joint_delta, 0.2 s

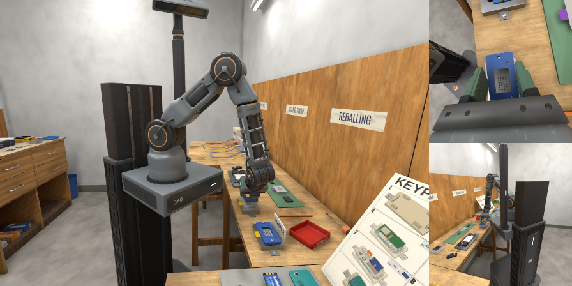R joints -22 41 125 57 53 15, 283 229 66, -52 52 -68, 70 71 1, 49. Torso joints 537. Base. Camera 678 -438 434, -64 73 -22, 75 66 1

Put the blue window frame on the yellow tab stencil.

R511525490495492485498 B500500500
